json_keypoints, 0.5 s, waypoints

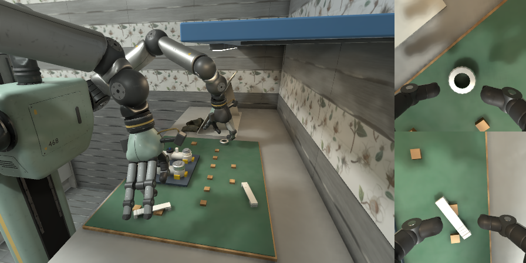R 510 -156 94, 21 -7 -98, -2 -100 6, 37, tips 0 -28 129, 23 103 129, 0 27 131, -23 101 131. L 622 292 47, 12 25 -96, 72 -68 -8, 44, tips 0 32 129, 23 -102 130, 0 -30 131, -23 -101 130. Base. Camera 684 -533 397, -20 91 -37, 98 20 -2
{"right": {"points": [485.3, -148.3, 211.5, 510.8, -127.5, 92.6, 510.0, -184.8, 96.3], "thumb": [0.0, -28.4, 128.9], "index": [23.0, 102.7, 129.0], "middle": [0.0, 26.7, 131.0], "ring": [-23.0, 100.9, 130.7]}, "left": {"points": [606.9, 262.4, 162.6, 644.7, 270.0, 44.6, 598.6, 313.7, 49.9], "thumb": [0.0, 31.6, 128.6], "index": [23.0, -101.7, 130.0], "middle": [0.0, -29.9, 131.0], "ring": [-23.0, -101.4, 130.3]}, "base": [0.0, 0.0, 0.000]}

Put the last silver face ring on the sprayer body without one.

{"right": {"points": [484.8, -148.5, 211.7, 510.4, -127.6, 92.8, 509.5, -185.0, 96.4], "thumb": [0.0, -28.6, 128.9], "index": [23.0, 102.8, 128.9], "middle": [0.0, 26.9, 131.1], "ring": [-23.0, 103.1, 129.3]}, "left": {"points": [606.3, 263.0, 147.2, 644.5, 270.3, 29.2, 598.5, 314.4, 34.4], "thumb": [0.0, 31.8, 128.6], "index": [23.0, -103.4, 129.1], "middle": [0.0, -29.3, 130.8], "ring": [-23.0, -102.8, 129.0]}, "base": [0.1, 0.1, 0.000]}
